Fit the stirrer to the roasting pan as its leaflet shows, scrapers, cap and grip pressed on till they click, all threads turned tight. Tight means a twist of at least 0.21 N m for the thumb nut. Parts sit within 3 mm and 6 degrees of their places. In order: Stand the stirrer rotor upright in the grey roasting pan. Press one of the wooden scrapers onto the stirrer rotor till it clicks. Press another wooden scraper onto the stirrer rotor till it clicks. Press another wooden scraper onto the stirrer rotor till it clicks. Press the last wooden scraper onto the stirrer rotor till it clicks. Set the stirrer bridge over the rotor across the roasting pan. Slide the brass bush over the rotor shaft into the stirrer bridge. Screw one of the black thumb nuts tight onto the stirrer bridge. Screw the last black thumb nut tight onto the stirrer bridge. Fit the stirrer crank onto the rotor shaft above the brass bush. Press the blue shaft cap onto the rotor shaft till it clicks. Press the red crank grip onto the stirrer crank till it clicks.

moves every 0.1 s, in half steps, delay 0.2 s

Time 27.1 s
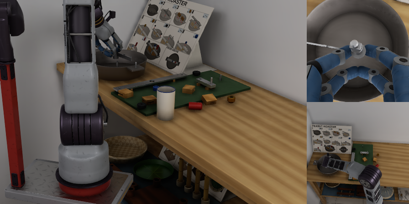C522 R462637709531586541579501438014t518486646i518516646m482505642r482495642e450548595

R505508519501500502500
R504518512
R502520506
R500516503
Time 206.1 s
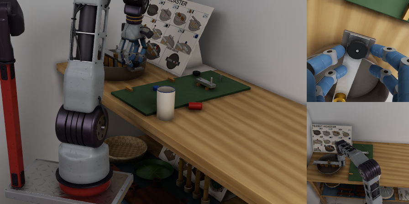C522 R481641692493600504447499415038t518473647i518527647m482526646r482474646e459550603

hold
R500498500500500497500t500504500i500496500m500497500r500503500
R501498502500498497500t500507500i500493500m500494500r500506500
Rt500510500i500490500m500491500r500509500
R501502502500508500500t500505500i500495500m500490500r500510500
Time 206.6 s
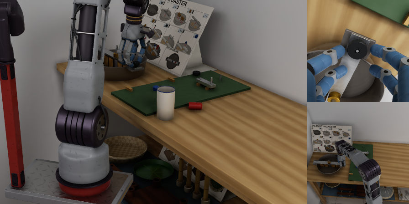C522 R481641692494600504448500415034t518475647i518525647m482525646r482475646e459550603

R504500505501550502500t500500499i500500499m500496500r500504500
R509502508501592502500t500500499i500500499m500496500r500504500
R512500509501612502500t500515495i500480493m500485494r500515494
R513500508501616502500t500528488i500463482m500468482r500532482
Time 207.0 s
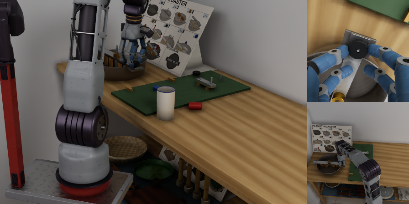C522 R482641693495600505428500430027t518479647i518522647m482517646r482484646e459550603

R515500504501616502500t500537480i500453470m500460471r500540471
R516500498501616502500m500469477r500531477
R514500492501616502500i500455472m500470479r500530479
R512500489501618502500
